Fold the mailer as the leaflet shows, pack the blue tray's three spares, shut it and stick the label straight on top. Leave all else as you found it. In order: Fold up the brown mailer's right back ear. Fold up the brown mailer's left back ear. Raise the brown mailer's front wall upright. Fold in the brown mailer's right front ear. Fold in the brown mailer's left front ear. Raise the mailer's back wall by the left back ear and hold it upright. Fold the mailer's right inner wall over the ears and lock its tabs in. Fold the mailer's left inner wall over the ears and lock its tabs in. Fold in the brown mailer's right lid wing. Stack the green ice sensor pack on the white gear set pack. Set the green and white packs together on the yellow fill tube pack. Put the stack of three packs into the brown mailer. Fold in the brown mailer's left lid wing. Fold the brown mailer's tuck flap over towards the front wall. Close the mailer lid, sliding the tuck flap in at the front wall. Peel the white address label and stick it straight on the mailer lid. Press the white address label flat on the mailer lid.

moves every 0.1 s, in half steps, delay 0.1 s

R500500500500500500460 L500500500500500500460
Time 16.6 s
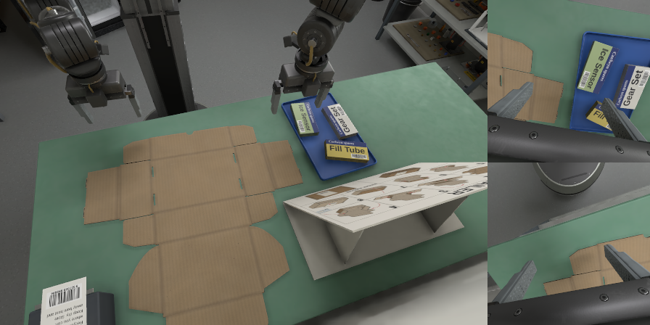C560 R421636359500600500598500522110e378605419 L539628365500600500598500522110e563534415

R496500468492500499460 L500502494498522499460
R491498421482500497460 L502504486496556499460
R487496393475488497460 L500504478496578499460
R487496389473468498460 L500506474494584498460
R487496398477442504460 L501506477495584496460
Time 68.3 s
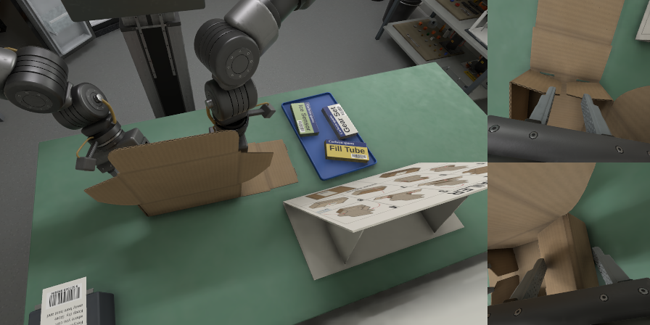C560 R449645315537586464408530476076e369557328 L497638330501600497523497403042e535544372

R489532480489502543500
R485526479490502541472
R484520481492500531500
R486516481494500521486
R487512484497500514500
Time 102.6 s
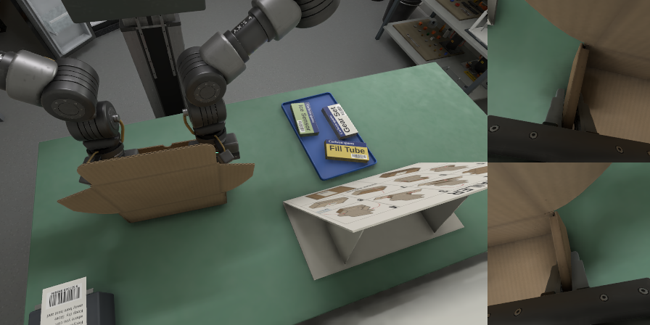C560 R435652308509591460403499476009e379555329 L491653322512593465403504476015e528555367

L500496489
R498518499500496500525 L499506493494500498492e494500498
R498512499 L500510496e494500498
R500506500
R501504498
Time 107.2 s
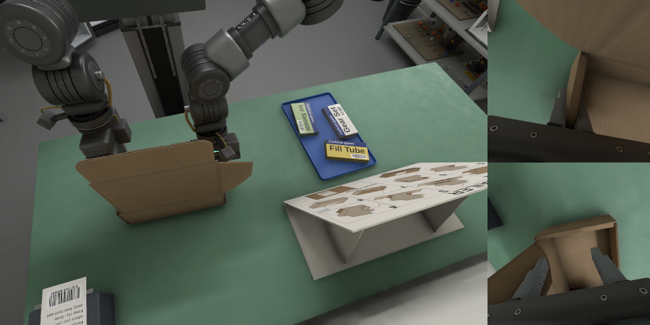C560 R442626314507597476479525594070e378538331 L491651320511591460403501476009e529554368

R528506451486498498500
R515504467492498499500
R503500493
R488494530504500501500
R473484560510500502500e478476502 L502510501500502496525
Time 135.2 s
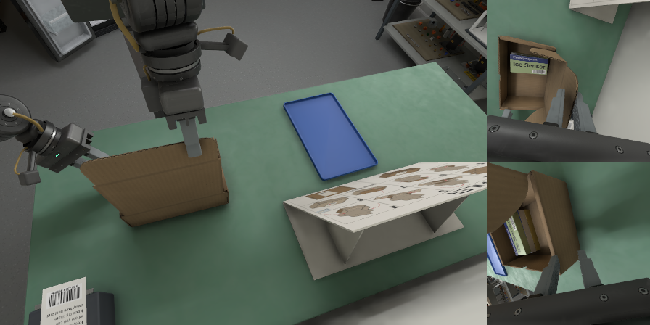C560 R426639323555584500419554477031e332557335 L483587306508596473526472408015e510512376

L503502499500500500500
hold
L502500494
hold
hold
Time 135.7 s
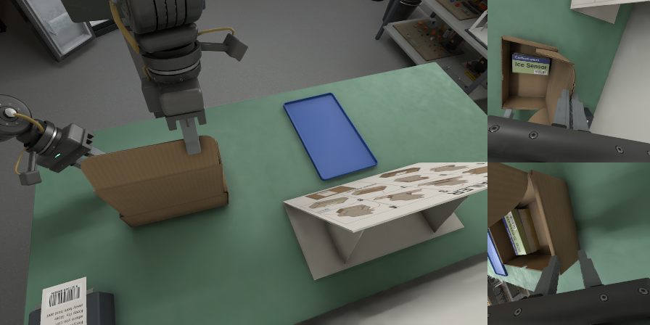C560 R426639323555583500419554477031e332557335 L483588306507596474526473407002e510512376

hold
L500504511475498492508
L497510525452498485500e551478529
L497514525440498482500e530482523
L498520514440500482508e499494504
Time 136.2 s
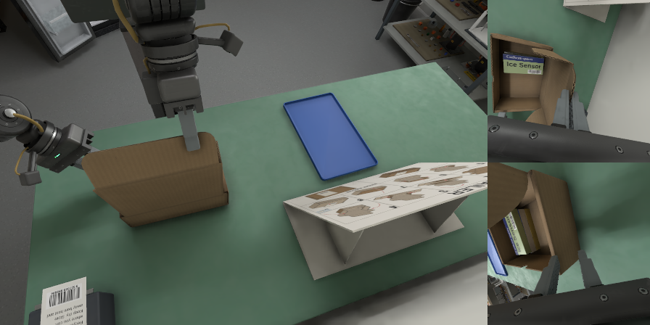C560 R426639323555583501419554477031e332557335 L482588308512590458524457413003e516510379

R497520501 L500524504443500481500e472504489
L501528503447500483500e447514476
L502526501461500489500
L501524498481500494500
L502524501
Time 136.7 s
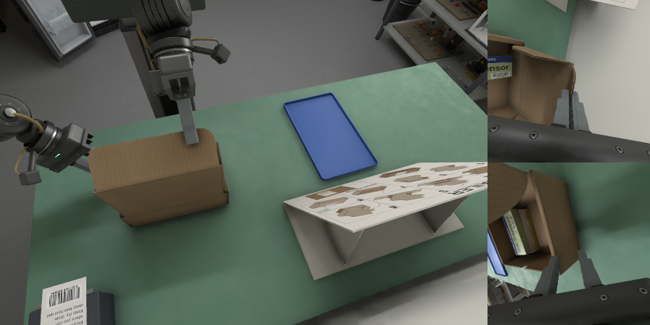C560 R426639323555583500419554477031e332557335 L481592311522555420515417447002e507512376

L500526504
L501530503
L501534503506498500513
L500542506508498501500
L499552508512500503518
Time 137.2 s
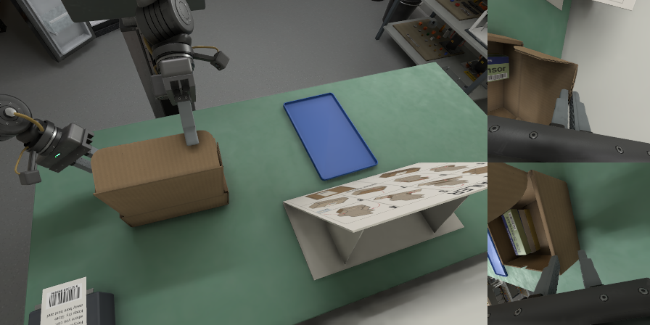C560 R426639323555583500419554477031e332557335 L481596313523552418514414450012e503515374

L500550506512500503500
L500548504510500502505
L502546501510500502500
L502544494512498503505
L504540489514498503500
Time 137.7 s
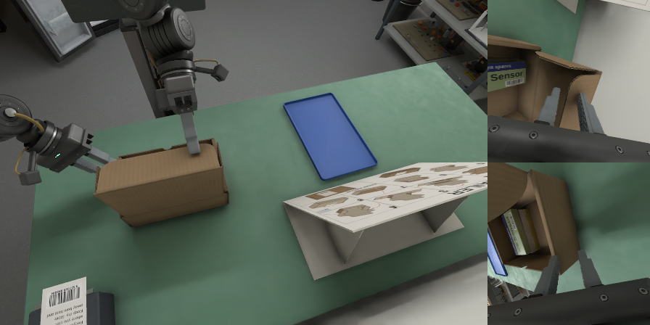C560 R426639323555583500419554477031e332557335 L480606315522557421515418445029e504520371

L506532485513500505500e525514497
L504522489509500504500
L503514493
L502510494
L502506501504500500522
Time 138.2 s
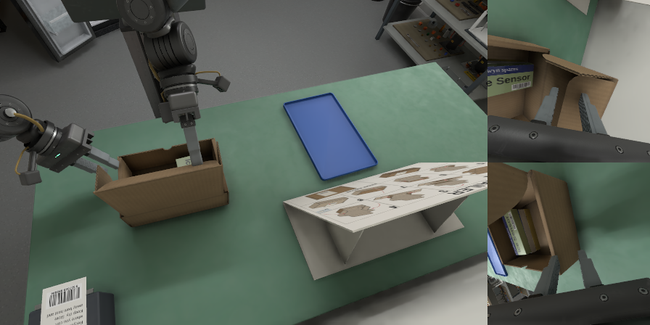C560 R426639323555583500419554477031e332557335 L481611313521563425517422439034e508523370

L495486524510500502500
L489464543516500504540
L492448529521500506537
L501446503529500508540
L510468470535500510533
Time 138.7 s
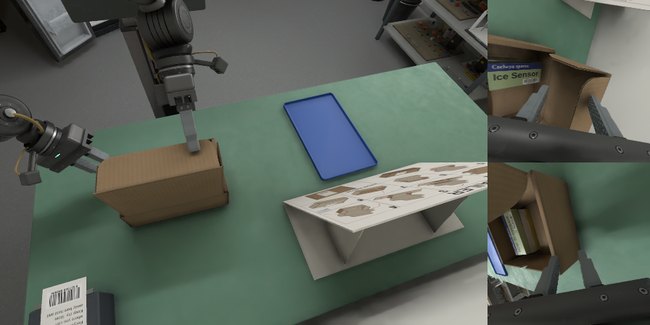C560 R426639323555583500419554477031e332557335 L479604319519570432519429432071e510516374

L515498448537500511524
L513528451534500512500e512528487
L507542466530500510500
L504532484517500505500
hold
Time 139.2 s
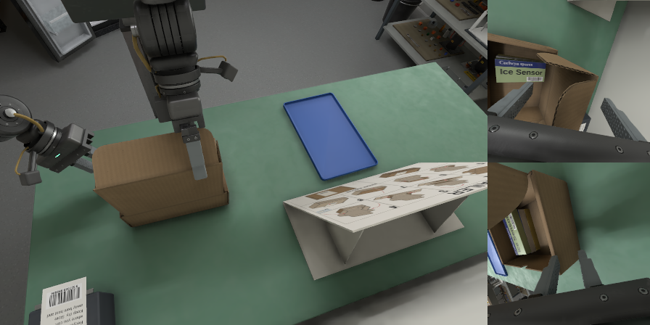C560 R426639323555583501419554477031e332557335 L482605310512589457525455414110e517518374

hold
L501500498500500500500
hold
L499504502502500501500
L491506533512502503500
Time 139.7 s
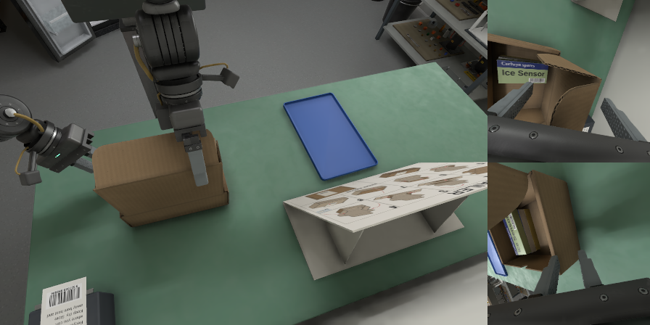C560 R426639323555583501419554477031e332557335 L482606309512591459525458413110e517519374

L482508566523502507500
L479512580529502509500
L479518580531500508500
L480526572533500509500e503508497
L482532562533500509500e502514494
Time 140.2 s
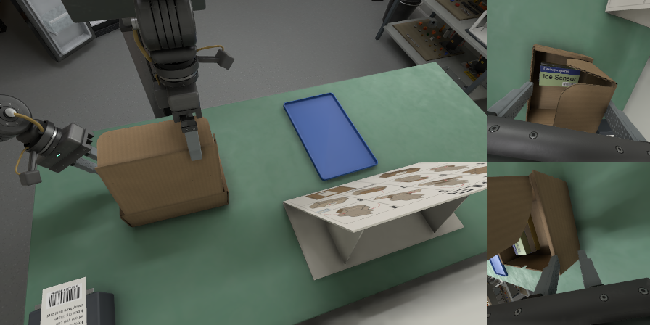C560 R426639323555583500419554477031e332557335 L477609328505598479526479406110e520519375

L486538550533500509500
L491542533529500508482
L503548499524500505500
L510550470514500503474
L509544463500500500500
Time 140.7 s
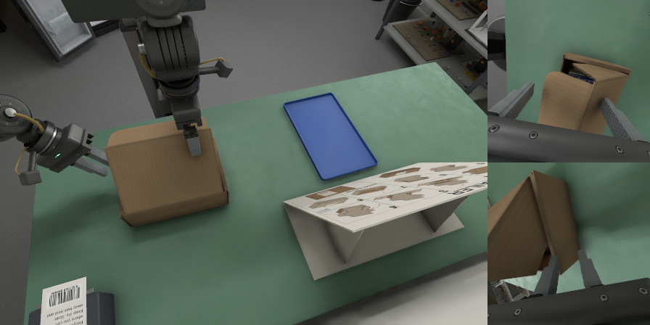C560 R426639323555583500419554477031e332557335 L475618335499600503526503404100e519525372

L508536471488500497487
L508532475488500497500
L508532475493500497500
L506528479
L504524489496500499500
